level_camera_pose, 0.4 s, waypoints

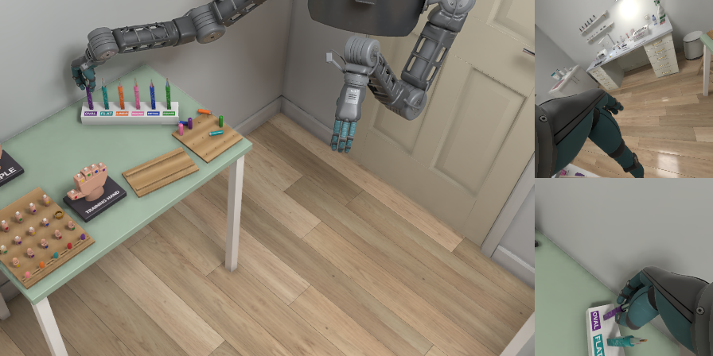R -464 1412 1548, 8 100 -6, -80 10 59, 15, tips 15 32 124, 24 62 126, 6 62 125, -10 40 64. L 282 1234 1227, 0 100 0, 19 0 98, 96, tips 15 12 123, 21 -106 124, 4 -106 125, -13 -107 122. Base. Camera 2301, 5 76 65, 100 -7 0
R384853637508600494420510559015t500500500i500500500m500500500r500500500 L571808557500600500519500598096t500500500i500500500m500500500r500500500 B500500500

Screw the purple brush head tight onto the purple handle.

R384853637510599502402510484015t499500500m500499500r500501502
